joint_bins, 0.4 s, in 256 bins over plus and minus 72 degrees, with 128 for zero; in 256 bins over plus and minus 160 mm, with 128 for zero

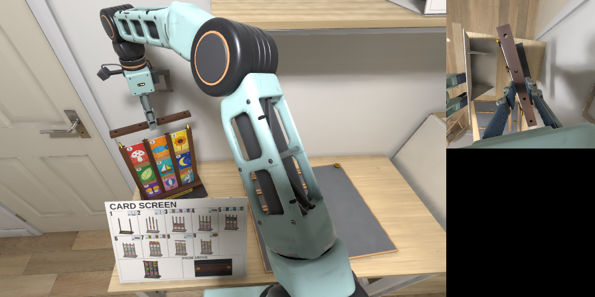R joints -18 45 29 59 -20 80 111, 554 330 394, 0 0 -100, 93 37 0, 25. Torso joints 442. Base. Camera 1 131 829, 69 -4 -72, -5 -100 0

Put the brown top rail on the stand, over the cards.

130 123 128 140 129 122 130 0 128 128 128 128
